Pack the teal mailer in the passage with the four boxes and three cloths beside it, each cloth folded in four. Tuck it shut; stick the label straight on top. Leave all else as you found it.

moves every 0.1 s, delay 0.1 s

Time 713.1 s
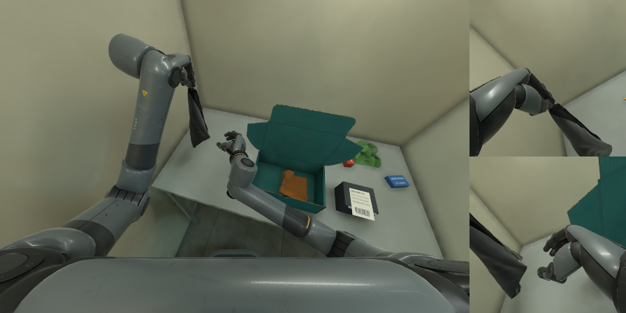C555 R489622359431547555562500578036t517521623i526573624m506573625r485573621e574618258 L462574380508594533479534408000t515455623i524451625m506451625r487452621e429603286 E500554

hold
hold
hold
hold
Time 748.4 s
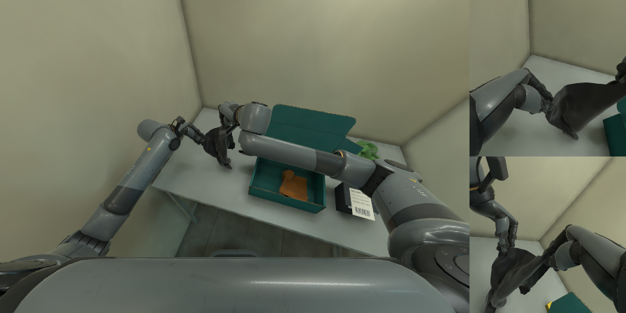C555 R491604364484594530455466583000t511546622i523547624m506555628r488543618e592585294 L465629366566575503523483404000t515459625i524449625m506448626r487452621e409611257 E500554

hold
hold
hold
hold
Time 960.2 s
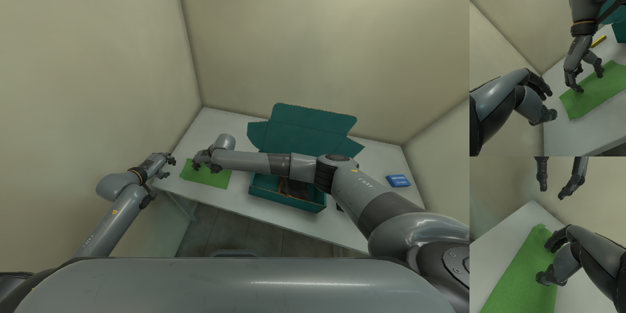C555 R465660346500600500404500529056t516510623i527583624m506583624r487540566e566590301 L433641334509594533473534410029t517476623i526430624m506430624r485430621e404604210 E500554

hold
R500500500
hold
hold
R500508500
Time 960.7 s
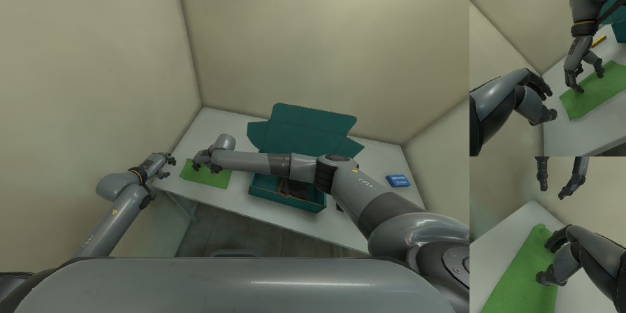C555 R465660346500600500404500529056t516510623i527583624m506583624r487540566e566590301 L433641334509594533473534410029t517476623i526430624m506430624r485430621e403604210 E500554

R500514500
R500513499
R500507500
R500504500
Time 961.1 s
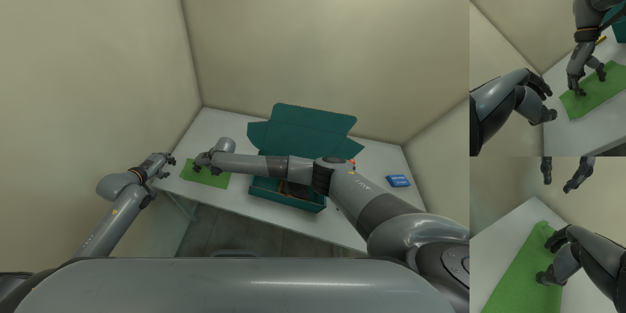C555 R465665346500600500404500529056t516510623i527583624m506583624r487540566e564591300 L433641334509594533473534410029t517476623i526430624m506430624r485430621e403604210 E500554

R500503500
R500503499
hold
hold
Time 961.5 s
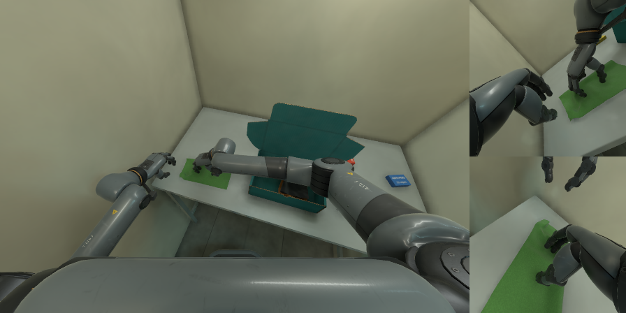C555 R465666346500600500404500529056t516510623i527583624m506583624r487540566e564592300 L432640335509594533473534410029t517476623i526430624m506430624r485430621e403604210 E500554

Rt501500500
hold
R501502500m500501501
Ri500500501
R501503500
Rt500501501
R501504500
hold
Ri500500499
L500500501
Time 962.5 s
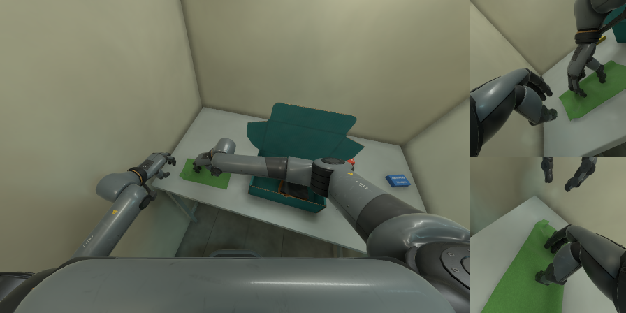C555 R465665346500600500404500529056t517511624i527583625m506583625r487540566e564592300 L432640335509594533473534410029t517476623i526430624m506430624r485430621e403604210 E500554

hold
Rt500500499i500499500m500500501
Rt500504499i499495500m500495500
hold
Rt500505500i500495500m500495500
Rt500505500i500495500m500495500
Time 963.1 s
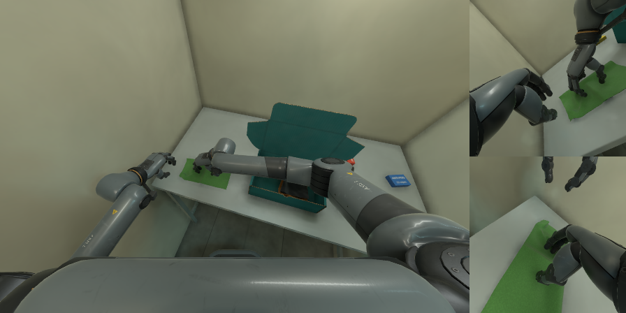C555 R465665346500600500404500529050t517512623i526579624m506580624r487540566e564592300 L433640335509594533473534410029t517476623i526430624m506430624r485430621e403604210 E500554

Rm500495500
Rt500504500i500495500m500495500
Rt500505500i500496500m500495500
Ri500496500m500496500
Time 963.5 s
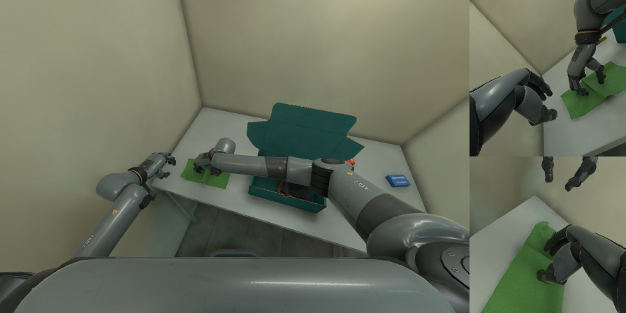C555 R465665346500600500404500529042t517515623i526574624m506574624r487540566e564592300 L433640335509594533473534410029t517476623i526430624m506430624r485430621e403604210 E500554

Rt500505500i500496500m500496500
Rt500505500i500496500m500496500
Ri500496500m500496500
Rt500505500i500496500m500496500
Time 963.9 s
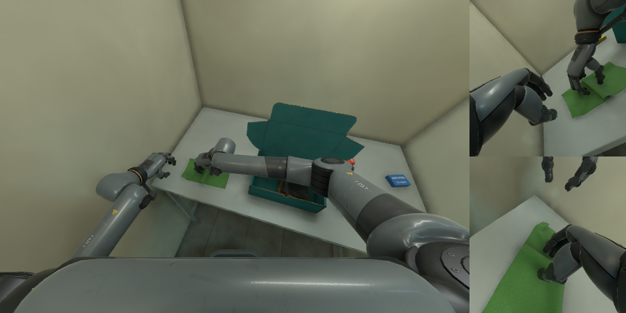C555 R465665346500600500404500529034t516518623i526569624m506569624r487540566e564592300 L433640335509594533473534410029t517476623i526430624m506430624r485430621e403604210 E500554

Rt500505500i500496500m500496500
Rt501505500i500496500m500496500
Rt501506500i500496500m500496500
Ri500496500m500496500
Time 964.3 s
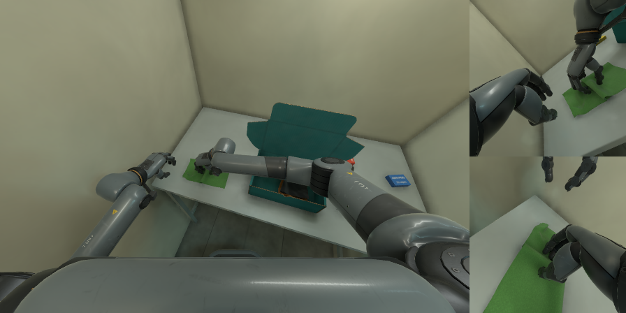C555 R465665346500600500404500529026t516522624i525565624m506564624r487540566e564592300 L433640335509594533473534410029t517476623i526430624m506430624r485430621e403604210 E500554

Rt500506500i500496500m500496500
Rt500506500i500496500m500496500
Rt500507500i500495500m500495500
Rt501507500i500495500m500495500
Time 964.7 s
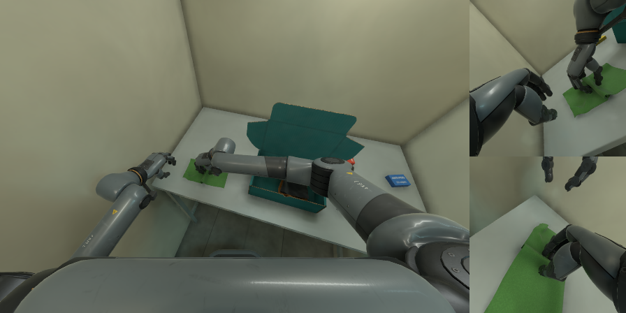C555 R465665346500600500404500529018t516525624i525561625m506560624r487540566e563592300 L432640335509594533473534410029t517476623i526430624m506430624r485430621e403604210 E500554

Rt501507500i500495500m500495500
Rt501507499i500495500m500495500
Rt501508499i499494500m500495500
Rt500507500i499494500m500495500
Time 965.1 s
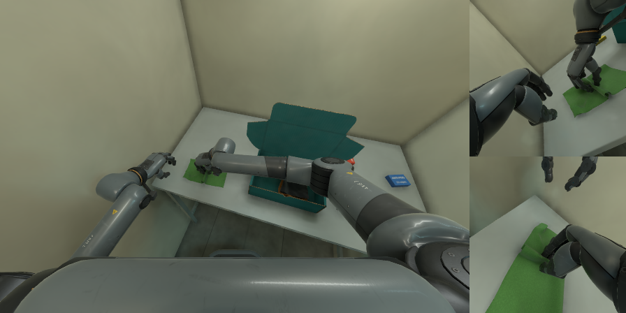C555 R465665346500600500404500529007t516531624i524555625m506554625r487540566e563592300 L432640335509594533473534410029t517476623i526430624m506430624r485430621e403604210 E500554

Rt500506500i499494499m500495500
Rt500506500
Rt501508498i500494498m500496498
Rt502516495i499490497m500493496r500500498
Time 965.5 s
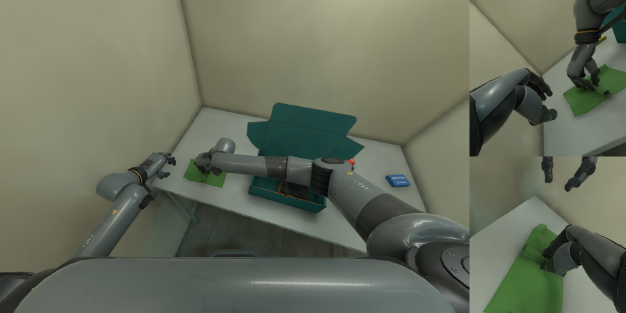C555 R465665346500600500404500529000t516534625i524551625m506550625r487540566e564592300 L433640335509594533473534410029t517476623i526430624m506430624r485430621e403604210 E500554

Rt503523492i499487495m500489494r500500497
hold
Rr500500497
Rr500500497
hold
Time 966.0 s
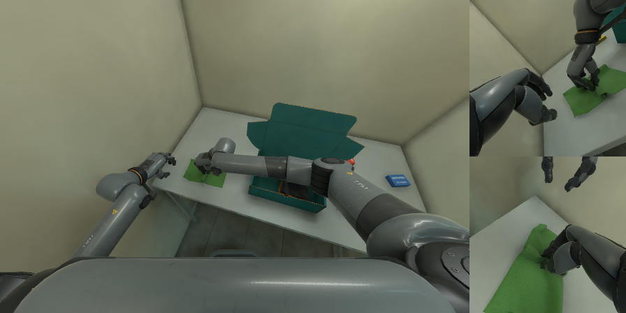C555 R465665346500600500404500529000t516535625i524550625m506549625r487540563e564592300 L433640335509594533473534410029t517476623i526430624m506430624r485430621e403604210 E500554

Rr500500497
hold
Rr500501497
hold
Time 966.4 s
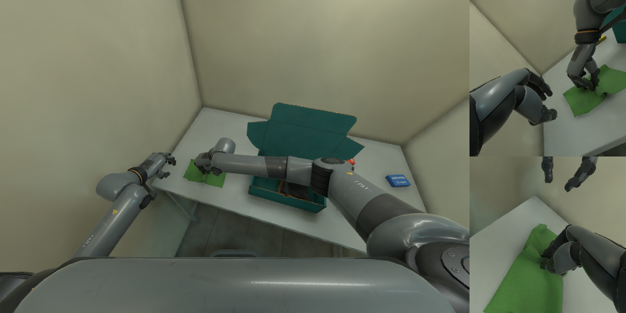C555 R465665346500600500404500529000t517535625i524550625m506549625r487540559e564592300 L433640335509594533473534410029t517476623i526430624m506430624r485430621e403604210 E500554

hold
R501500499r500501499
R501495499
R500491500r500501499
R500488501t502522492r500501499
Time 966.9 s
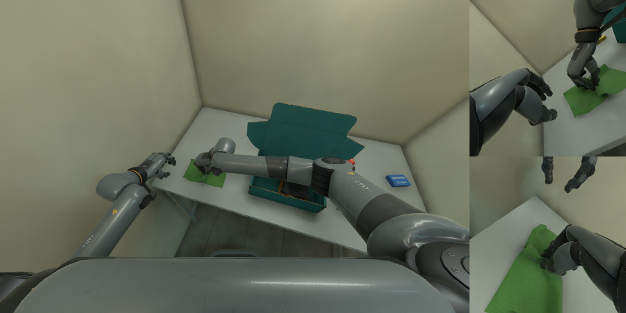C555 R465664346500600500404500529000t517536625i524550625m506549625r487542557e564591300 L433640335509594533473534410029t517476623i526430624m506430624r485430621e403604210 E500554

R500488500r500501499
R500488500
R500488500
R500488501
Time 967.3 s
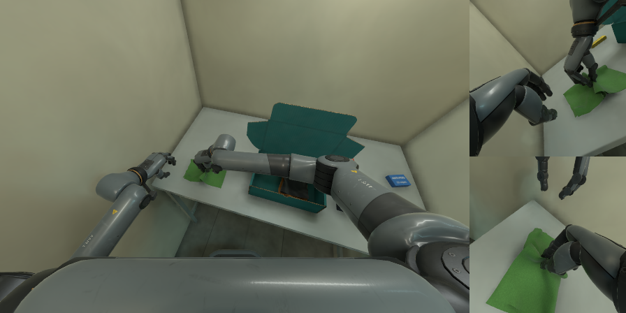C555 R465659346500600500404500529000t517536625i524550625m506549625r486543556e566590301 L433640335509594533473534410029t517476623i526430624m506430624r485430621e403604210 E500554

R500489500e504493504
R500489500
hold
R500498500
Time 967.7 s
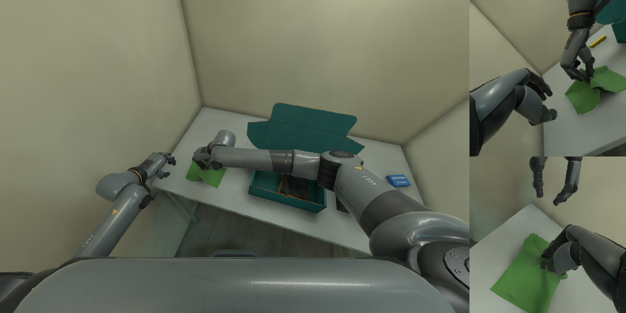C555 R465654346500600500404500529000t517536625i524550625m506549625r486543556e567587302 L433640335509594533473534410029t517476623i526430624m506430624r485430621e403604210 E500554

hold
hold
hold
R502491500
R503483501
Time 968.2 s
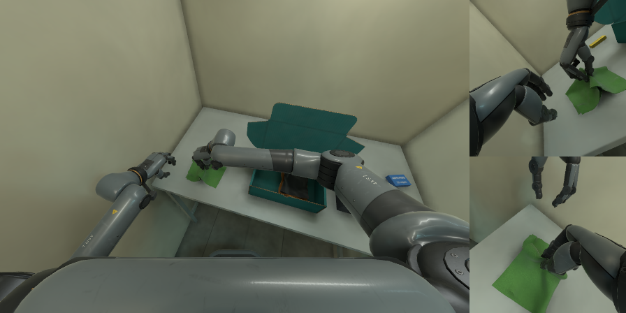C555 R465654346500600500404500529000t517536625i524550625m506549625r486543556e567587302 L433640335509594533473534410029t517476623i526430624m506430624r485430621e403604210 E500554

R504479501
R503479501500501500500
R504480501
R503479501
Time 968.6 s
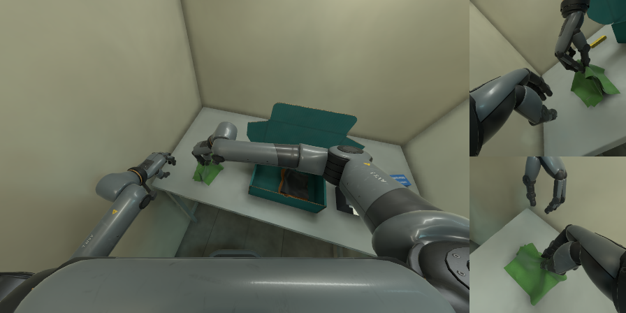C555 R467645346500600500405500530000t517536625i524550625m506549625r486543556e570584304 L433640335509594533473534410029t517476623i526430624m506430624r485430621e403604210 E500554

R504479502500501500500
R503480501
R503480501
R504480501499501500500
